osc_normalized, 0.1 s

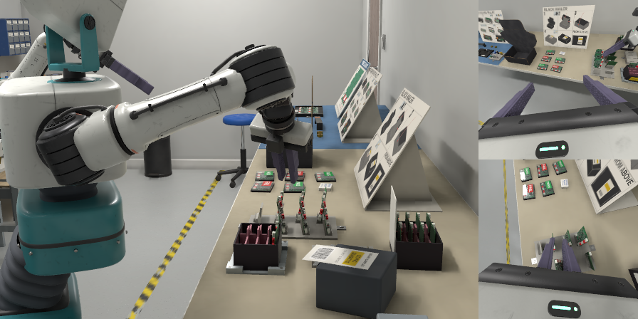R 535 63 123, 31 48 -82, 71 -69 -14, 20. L 264 386 317, 79 -5 -61, -6 -100 0, 128. Base. Camera 16 -1184 474, 30 93 -22, 95 -31 -2

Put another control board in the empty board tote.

[0.004, 0.054, -0.006, 0.028, -0.004, 0.167, 0.69, 0.000, 0.000, 0.000, 0.000, 0.000, 0.000, -1.00, 0.000, 0.000, 0.000]
